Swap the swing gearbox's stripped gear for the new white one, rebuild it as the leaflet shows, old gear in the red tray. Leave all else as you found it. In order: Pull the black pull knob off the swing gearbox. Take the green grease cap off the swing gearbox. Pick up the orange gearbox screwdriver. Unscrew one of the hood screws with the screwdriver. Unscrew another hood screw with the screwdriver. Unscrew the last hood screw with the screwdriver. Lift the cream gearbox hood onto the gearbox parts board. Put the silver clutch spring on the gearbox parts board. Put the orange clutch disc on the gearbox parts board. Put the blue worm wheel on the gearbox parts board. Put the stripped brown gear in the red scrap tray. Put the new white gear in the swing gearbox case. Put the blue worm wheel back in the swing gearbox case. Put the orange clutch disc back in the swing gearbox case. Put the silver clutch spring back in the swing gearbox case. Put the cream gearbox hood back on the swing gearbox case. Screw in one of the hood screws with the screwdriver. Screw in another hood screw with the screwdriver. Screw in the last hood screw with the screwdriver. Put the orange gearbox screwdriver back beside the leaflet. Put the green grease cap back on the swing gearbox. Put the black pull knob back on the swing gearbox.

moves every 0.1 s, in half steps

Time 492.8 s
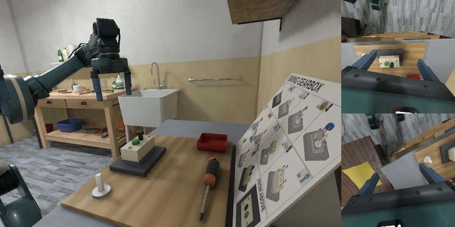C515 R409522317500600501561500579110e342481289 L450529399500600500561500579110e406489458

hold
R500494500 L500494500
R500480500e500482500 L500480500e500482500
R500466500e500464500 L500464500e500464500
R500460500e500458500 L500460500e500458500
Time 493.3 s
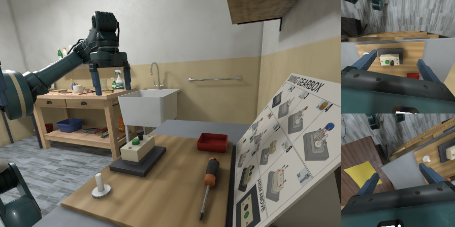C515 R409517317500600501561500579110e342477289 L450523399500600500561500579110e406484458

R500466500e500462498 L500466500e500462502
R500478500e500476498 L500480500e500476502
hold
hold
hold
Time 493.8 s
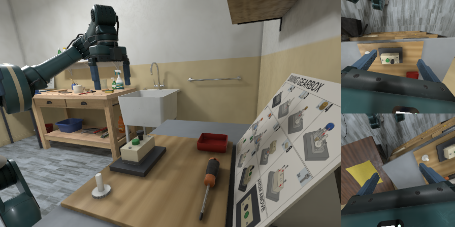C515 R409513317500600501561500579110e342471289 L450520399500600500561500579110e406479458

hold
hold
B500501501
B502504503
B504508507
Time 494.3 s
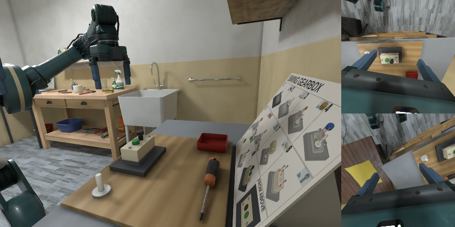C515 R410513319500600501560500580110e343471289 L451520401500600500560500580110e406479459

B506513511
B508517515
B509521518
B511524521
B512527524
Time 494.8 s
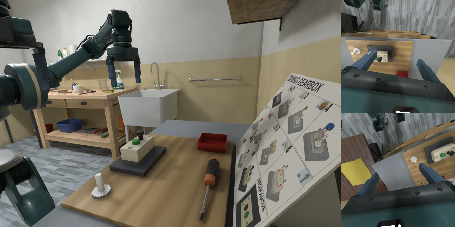C515 R425513331500600501555500584110e357471297 L459520416500600500555500584110e410479470

B514530527
B515533529
B515535530
B515536532
B516537533
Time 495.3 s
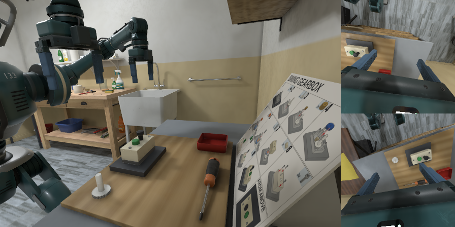C515 R447513355500600501545500589110e383471313 L471520444500600500544500590110e416479491

B517537533
B517537532
B516537532
B516536532
B515535531
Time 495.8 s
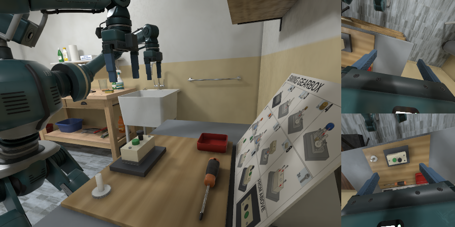C515 R467513384499600500533500594110e410471334 L480520474500600500533500594110e420479514

B514533528
B513530526
B512527524
B511524521
B510520518
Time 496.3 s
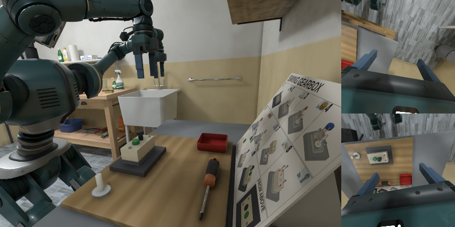C515 R480513407499600500524500597110e428471352 L485520498500600500524500597110e421479533

B508516515
B505512511
B503508507
B502504503
hold
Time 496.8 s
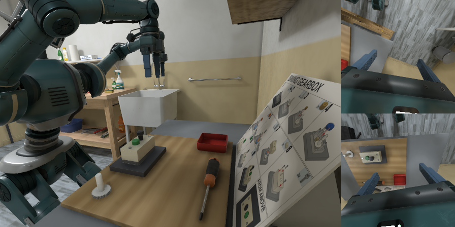C515 R484513415499600500521500598110e435471360 L486520506500600500521500598110e421479540

hold
hold
hold
hold
hold
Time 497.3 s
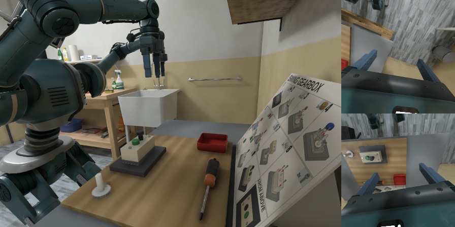C515 R484513414499600500521500598110e435471360 L486520506500600500521500598110e421479540

hold
hold
L500500504
L497498508498504498500
L497496512496506498500
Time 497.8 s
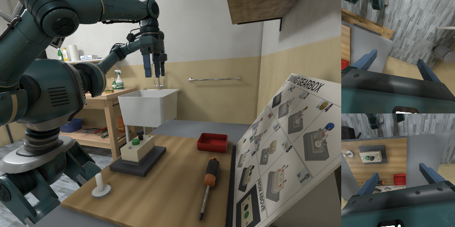C515 R484513414499600500521500598110e435471360 L485520507501600499523501597110e420480541

L495496516496508498500e487504507
L494498518496508498500e483504509
L492496519496510496500e483512513
L492498523494514496500e481518514
L490500525492516495500e481522516
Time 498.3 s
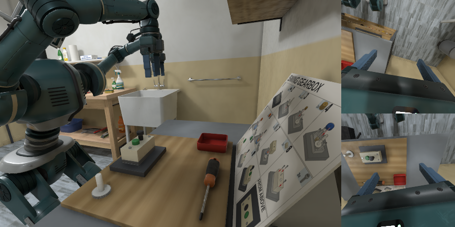C515 R484513414499600501521500598110e435471360 L484519512504600494533505594110e416483544

L490500525492518495500e480528518
L490502525493522493500e480530518
L492504523491526491500e481532516
L492506521491528491500e485536517
L493508517491530491500e489540515
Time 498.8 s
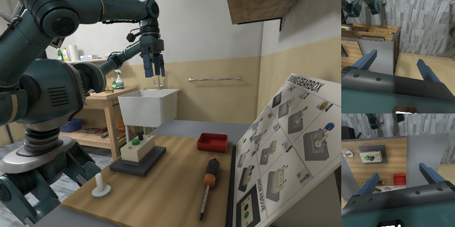C515 R484513414499600501521500598110e435471360 L481520519508598484555509583110e410492549

L495510512489534489500e493542513
L499512506489536487500e499546512
L502512500491540487500e501546510
L505514492491544485500e509546507
L507512485491546483500e518546504
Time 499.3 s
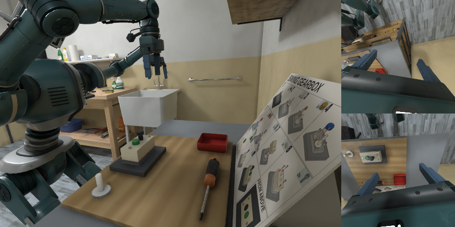C515 R484513414500600501521500598110e435471360 L482523519512594469583507555110e410505552

L512508479494550481500e522546502
L515510467494554479500e530540497
L516514449492558481500e541544491
Re500500498 L518516429489562483500e554540484
L519512415489566483500e562530479
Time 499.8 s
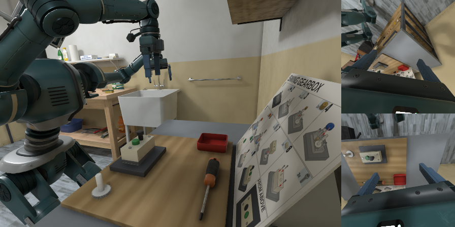C515 R484513414500600500521500598110e435471360 L486526505508589456600493504110e420517551

L516504403492572481500e570520474
L512500401494570479500e567510470
L508492404498568478500e565498467
L502486406500568478500e565488461
L498480409502566478500e562478461
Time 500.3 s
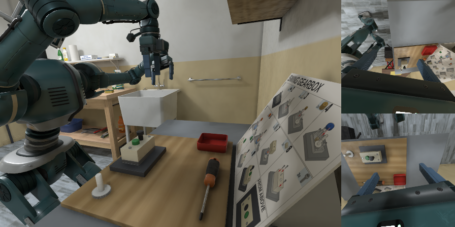C515 R484512414499600500521500598110e435472360 L488525479493588453577475441110e439519541

Re500500498 L493478415504566476500e554466458
L489478421508564477500e548458458
L486478429510560479500e544452456
L483476434512556479500e536452459
L483478444514552479500e527450462
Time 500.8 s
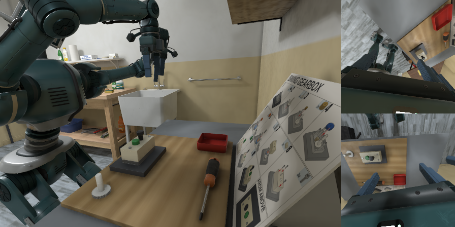C515 R484513414499600500521500598110e435472360 L484518458488594468525471407110e452507529

L482482452516548481500e521446462
L483482458515542483500e515446463
L485484467515538485500e509448467
L486486473515536487500e505450470
L488486477515530489500e500452472
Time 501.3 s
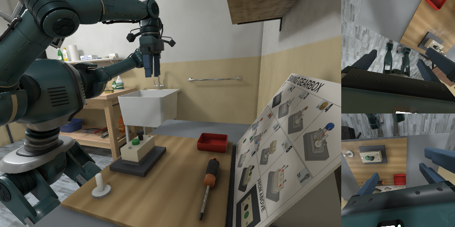C515 R484513414499600500521500598110e435472360 L480514449493599486484486402110e456492519

L490488481515526489500e498458476
L491490487513522491500e496464480
L493492491511518493500e495470484
L495492494508514495500e495474486
L497494494506512497500e495478488
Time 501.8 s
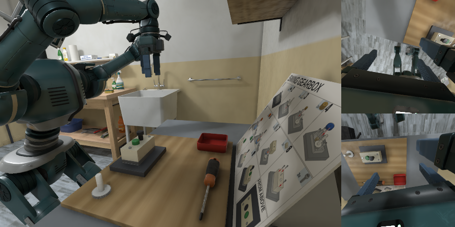C515 R484513414499600500521500598110e435472360 L478512446499600498466498406110e455483514

L498496496504508496500
hold
L500500500502500500500
hold
hold
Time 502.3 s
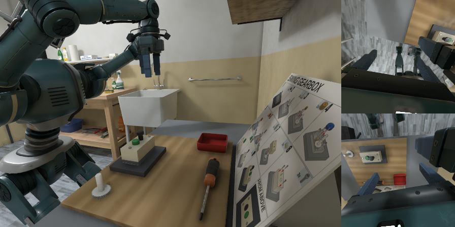C515 R484513414499600500521500598110e435472360 L478511445500600500463500407110e455481512

R500500500500502500460
R498506496500508500460
R495512488500516500460
R494518481500524500460
R492522477500532500460
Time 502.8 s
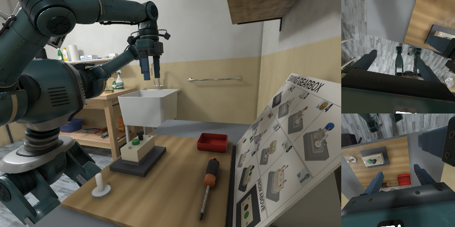C515 R482516411500600500536500593079e434471356 L478511445500600500463500407110e455481512

R490524475500538500460
R490524471500538500466
R490524473500538500500e486492471
R490524473500538500500e486490475
R490524475500538500500
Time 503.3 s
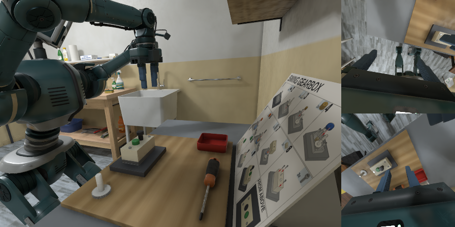C515 R480523404500600500567500574040e432470348 L478511445500600500463500407110e455481512

R490526473500536500500
R490526473500536500500
R490524473500538500500
R490524473500538500500
R492524475500538500500
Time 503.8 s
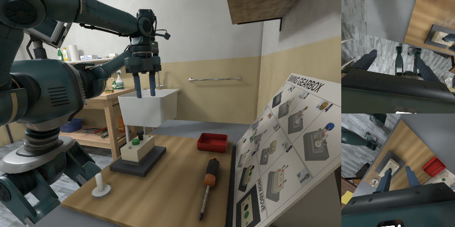C515 R477530397500600500589500545040e429469341 L478511445500600500463500407110e455481512

R492524473500538500500e485492483
R490524473500536500500
R490524473500536500500
R490526473500538500500
R490526473500538500500
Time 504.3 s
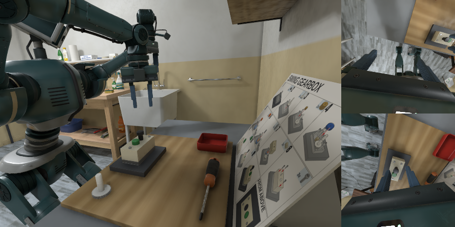C515 R474537389500600500599500511040e425468336 L478511445500600500463500407110e455481512

R490524475500538500500
R490524475500536500500
R490526473500536500500e487492489
R490524473500538500500
R492522475500536500500
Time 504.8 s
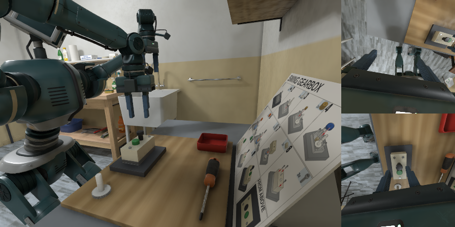C515 R471544382500600500597500475040e422467332 L478511445500600500463500407110e455481512

R494520479500528500500
R495514486498518500500
R497506494498510500500
hold
hold
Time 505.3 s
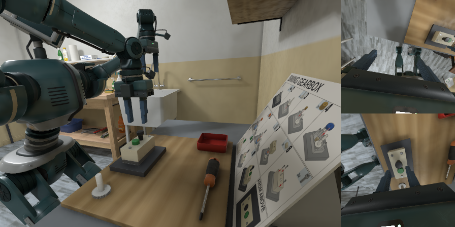C515 R470546380500600500593500463040e421467331 L478511445500600500463500407110e455481512

hold
hold
R502510500
R504524502502500500500
R504538502 L500500500
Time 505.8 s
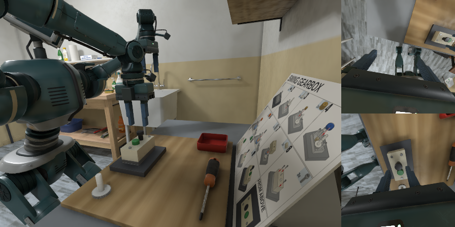C515 R471550380500600500593500463040e422468331 L478511445500600500463500407110e455481512

R504544502
R502538500
R500528500
R500514500
hold
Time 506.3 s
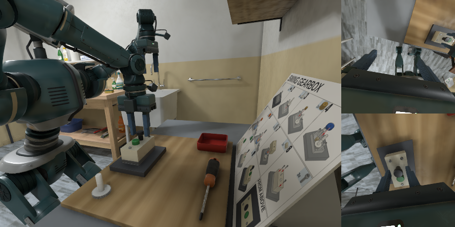C515 R471557380500600500593500463040e425471331 L478511445500600500463500407110e455481512

hold
R500500500500502500460
hold
hold
hold
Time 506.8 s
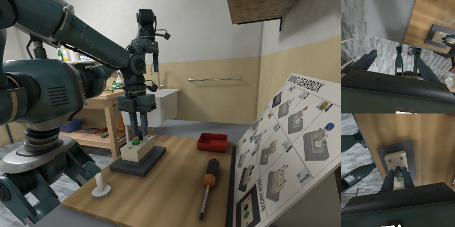C515 R471557380500600500592500462023e425471331 L478511445500600500463500407110e455481512

hold
hold
R500496500
R500482500
R502466496
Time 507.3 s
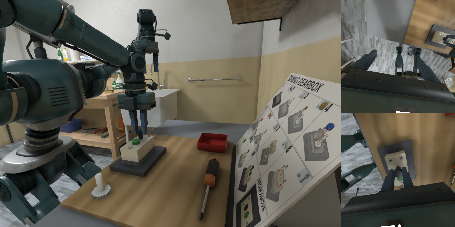C515 R472555380500600500593500462022e425471331 L478511445500600500463500407110e455481512

R510466479
R522476458
R533488437e495528461
R541498423e498542454
R545500416
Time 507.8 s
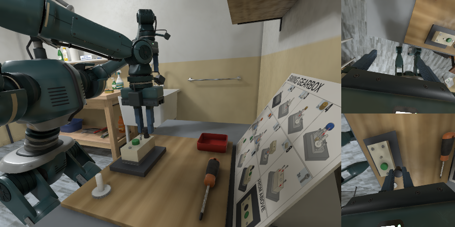C515 R480551365499600501593501462022e422475323 L478511445500600500463500407110e455481512

R545500414
R545506416e503540470
R543520419e508546475
R533548439
R521572462
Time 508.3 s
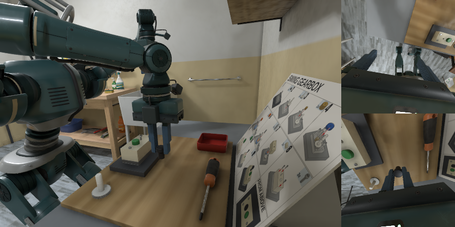C515 R490558344499600501592501462022e423486316 L478511445500600500463500407110e455481512

R509584483
R502582496e515550489
R500562500500498500500
R500540500
R500518502
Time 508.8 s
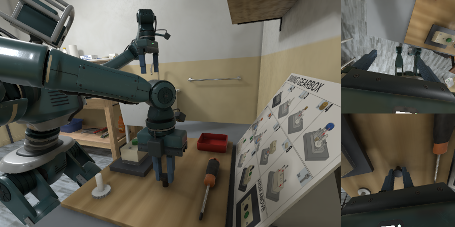C515 R491575343499600500593501463022e427496314 L478511445500600500463500407110e455481512

hold
hold
L500500500
R500502500500500500518
hold
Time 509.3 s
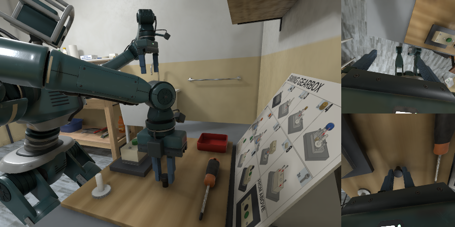C515 R491575343499600500593501463029e427496314 L478511445500600500463500407110e455481512

hold
hold
R500496500
R500478500
R500456500
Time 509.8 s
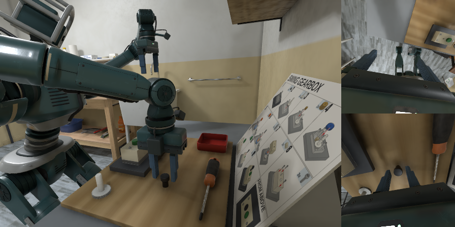C515 R491572343499600500593501463040e426496314 L478511445500600500463500407110e455481512

R498430504
R493414511
R473432536
R453462562
R441484575e487468507
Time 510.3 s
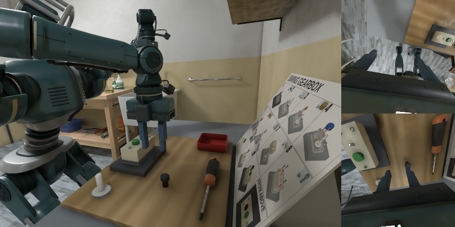C515 R484556353500600500593500463040e422487314 L478511445500600500463500407110e455481512

R441494579
R448500568
R462502551
R475500532
R484500521
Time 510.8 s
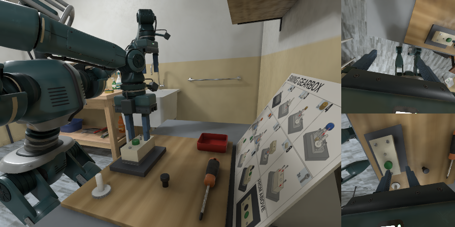C515 R473555367500600500593500463040e422482317 L478511445500600500463500407110e455481512

R489500517
R489502515
R489502515
R489500515
R489502513
